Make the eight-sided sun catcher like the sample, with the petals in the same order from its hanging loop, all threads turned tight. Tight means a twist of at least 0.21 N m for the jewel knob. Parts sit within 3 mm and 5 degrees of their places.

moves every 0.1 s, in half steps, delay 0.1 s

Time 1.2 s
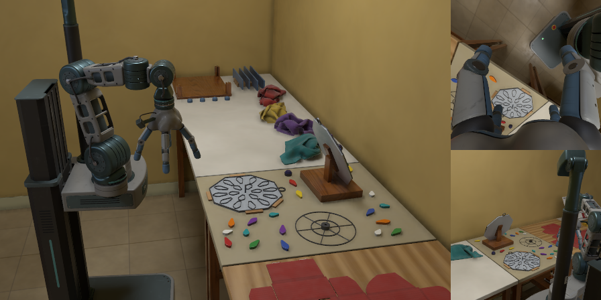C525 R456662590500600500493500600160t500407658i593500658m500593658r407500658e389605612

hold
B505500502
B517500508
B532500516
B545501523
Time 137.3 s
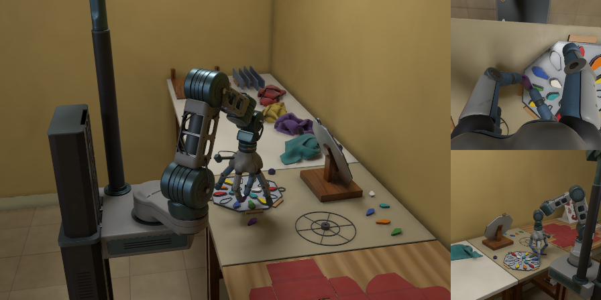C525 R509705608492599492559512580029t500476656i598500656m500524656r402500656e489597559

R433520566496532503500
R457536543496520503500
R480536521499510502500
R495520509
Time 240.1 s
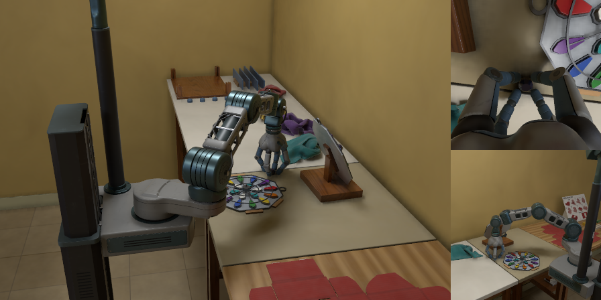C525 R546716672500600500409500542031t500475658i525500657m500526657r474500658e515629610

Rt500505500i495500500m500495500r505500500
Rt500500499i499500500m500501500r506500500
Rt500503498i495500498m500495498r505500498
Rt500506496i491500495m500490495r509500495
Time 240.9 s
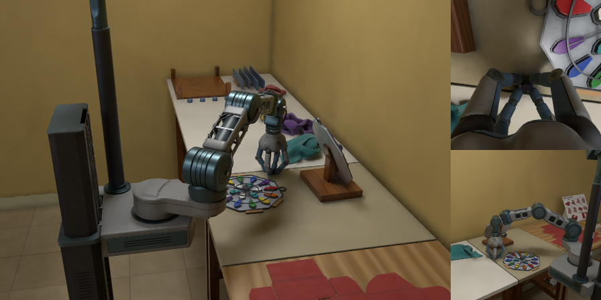C525 R546716672500600500409500542025t500478657i522500657m500523657r478500657e515629610

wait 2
R500498500
R500494500
R500486500
R497466496500496500500
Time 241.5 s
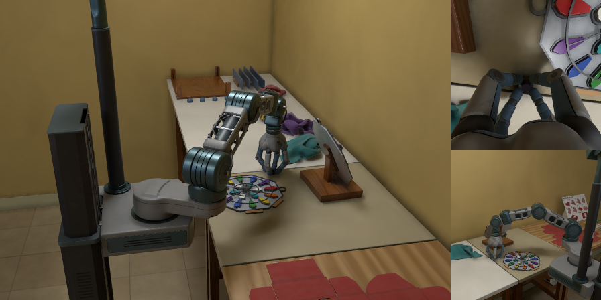C525 R546715672500600500409500542025t500478657i522500657m500523657r478500657e515629610

R490448485500488500500
R468446453500464500500e474462447
R447456421500440500500
R434474399500422500500
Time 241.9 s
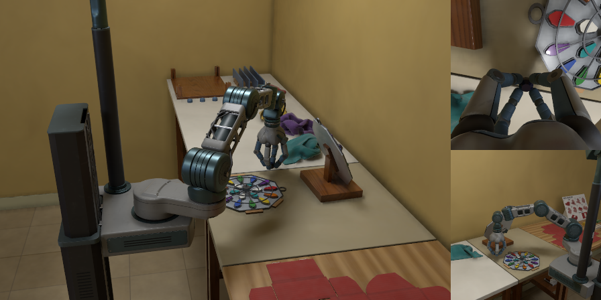C525 R540705663501600500402501519025t500478657i522500657m500523657r478500657e510621600

R428490393499416502500
R426500392499414502500
R427502395499418502500
R440508413497432501500
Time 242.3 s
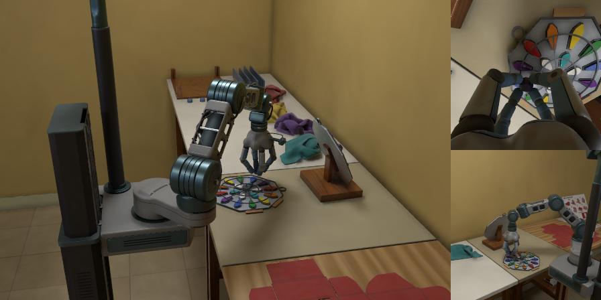C525 R525704641501600501408501460025t500478657i522500657m500523657r478500657e497609581

R460512440497450501500
R480510469499474502500
hold
hold
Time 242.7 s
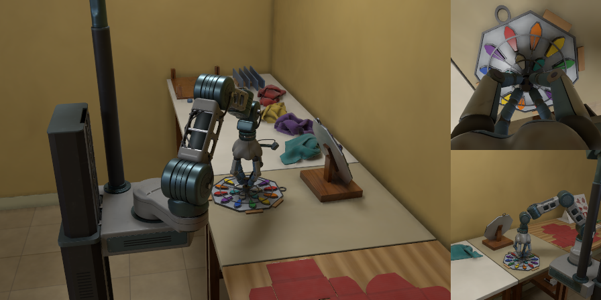C525 R519706632500600500420500440025t500478657i522500657m500523657r478500657e493605575

hold
R500500500
R500502500
R500504500
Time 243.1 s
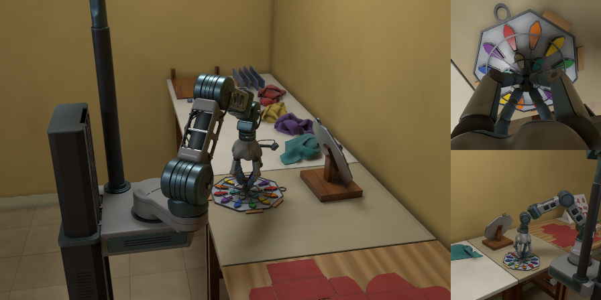C525 R519706632500600500420500440025t500478657i522500657m500523657r478500657e493606575

R502506501
R502508501
R500508500
R500506500
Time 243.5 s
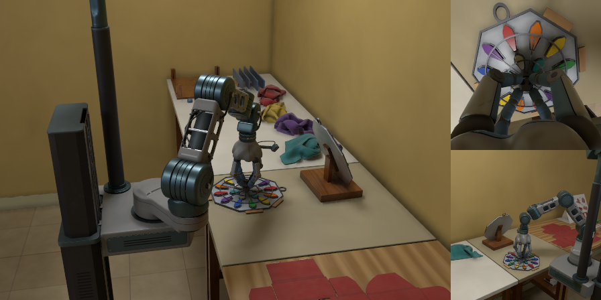C525 R520707633500600500420500440025t500478657i522500657m500523657r478500657e494606576

R500504500
R500504500
R500504500
hold
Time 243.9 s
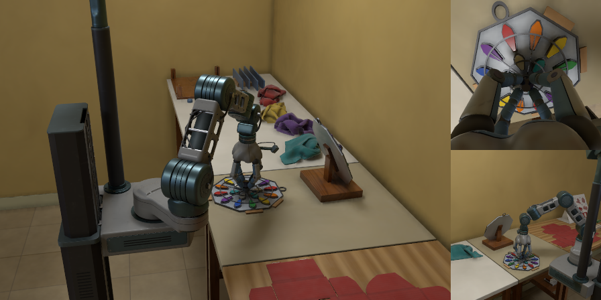C525 R520708632500600500420500440025t500479657i522500657m500523657r478500657e494606576

hold
R500500500500546500500e496506495
R500500500500592500500
R500500500500614500500
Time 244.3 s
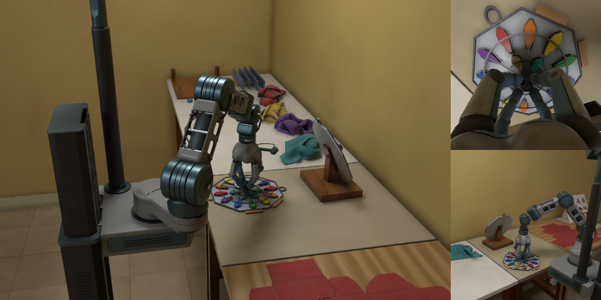C525 R520708632500600500405500468025t500479657i522500657m500523657r478500657e493607575

R499500502500618500500e494508499
R499500502500618500500
R499500502500618500500
R499500502500616500500
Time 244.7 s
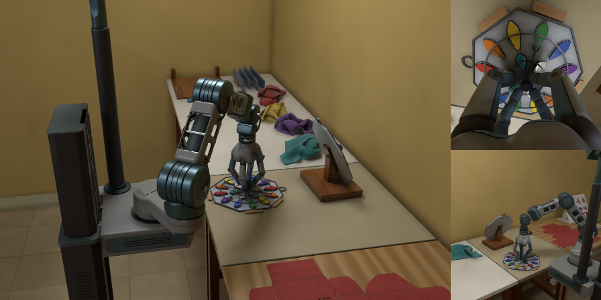C525 R520708632500600500419500558025t500478657i523500657m500523657r478500657e493608575

R499500502500618500500
R499500502502618501500
R499500502502618501500
R499500502500616500500
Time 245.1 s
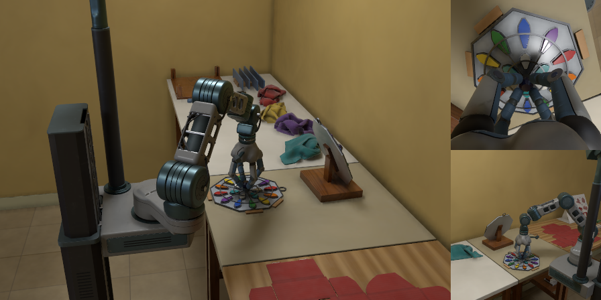C525 R519708632500600500480500598025t500478657i523500657m500523657r478500657e492609575

R501500503500616500500i490500496m501491496
R501500503502616501500m501491496
R501500503502618501500m501491497
R501500503502618501500m501491497
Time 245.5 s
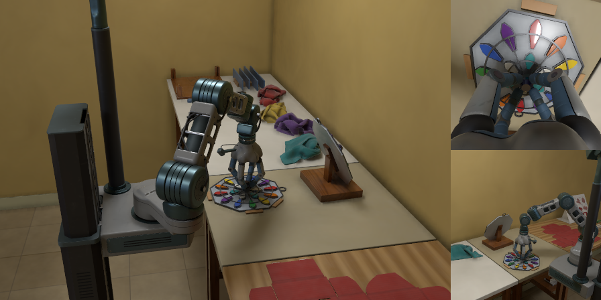C525 R519709632500600500559500581025t500478657i522500657m500523657r478500657e492609575

R501500503500618500500m501491496
R501500503500618500500m501491496e503494499
R501500503500618500500m501491496
R501500503500618500500m501491496
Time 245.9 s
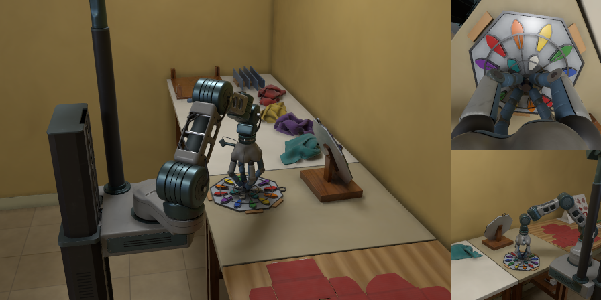C525 R519709632500600500600500509025t500478657i522500657m500523657r477500657e493609575

R502500501501618498500i491500496m501491496
R502500501501616498500m501491496
R500500500502618501500m501491496
R500500500502618501500m501491496
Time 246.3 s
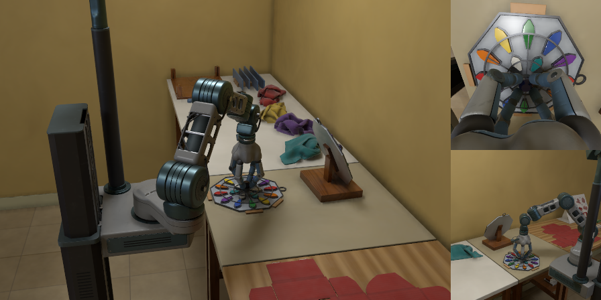C525 R519709632500600500573500432025t500478657i522500657m500523657r477500657e492609575

R500500500500618500500m501491496
R499500502500616500500m501491496
R499500502500610500500m501490496
R500500500500570500500m501490496
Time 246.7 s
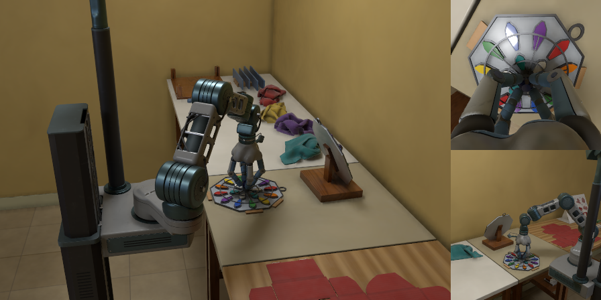C525 R519709633500600500492500400025t500479657i522500657m500523657r478500657e492609575

R500500500500528500500m501490496
Rm501490496
Rm501490496
Rm501490496
Rt500503499i495500498m501495498r504500498
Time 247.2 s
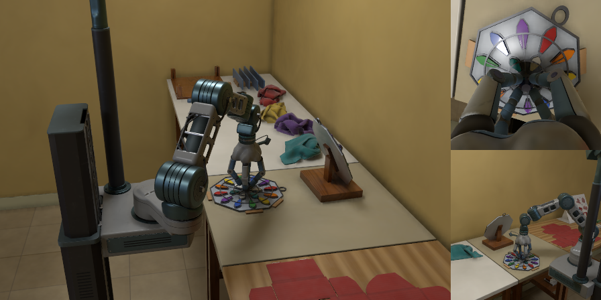C525 R519709633500600500487500401026t500478657i522500657m500523657r478500657e492609575

R500500500500498500500t500499500i500500501m500501500r499500500
Rt500498500i502500500m500502500r498500500
R500500500500496500500t500496500i503500500m500504500r496500500
R500500500500470500500i503500499r497500500
R500500500500426500500t500498500m500501500r499500500
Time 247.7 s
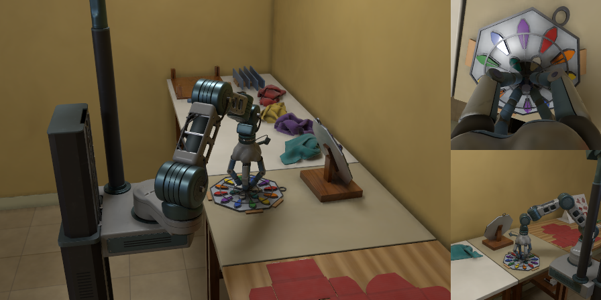C525 R519709633500600500496500400033t500475657i525500657m500527657r474500657e492609575

R500500500500394500500t500499500r499500500
R500500500500382500500t500499500i501500500e502498501
R500500500500380500500
R498500499500378500500
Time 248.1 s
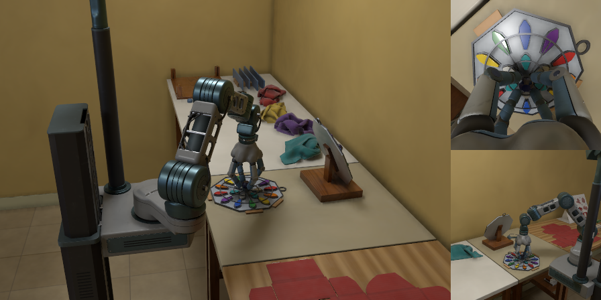C525 R519709633500600500569500428034t500473657i527500657m500526657r473500657e493608575

R500500500500378500500
R500502500500380500500
R500500500500380500500m500501500e502498501
R500500500500378500500
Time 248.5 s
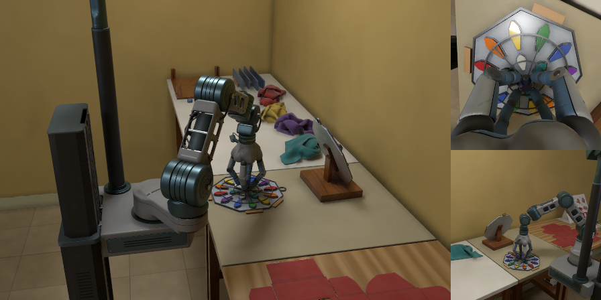C525 R519709633500600500600500495034t500473657i527500657m500526657r473500657e494607576

R500500500500378500500
R502500501500380500500
R500500500500380500500
R500500500500380500500e501502503
